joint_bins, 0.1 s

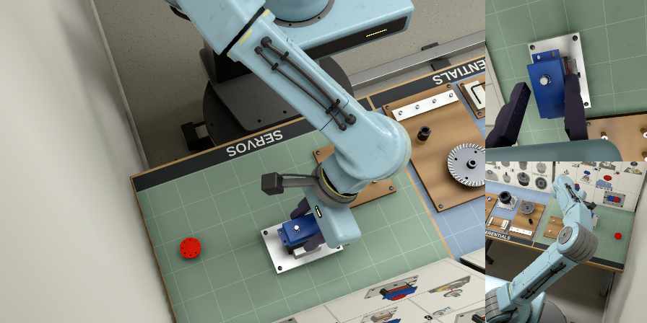R joints 55 51 69 104 -108 98 -79, 548 -196 73, 0 -48 -88, -100 0 -1, 40. Torso joints 446. Camera 825 -356 965, -40 11 -91, 35 94 -4

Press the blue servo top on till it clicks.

129 126 129 128 130 128 127 143 128
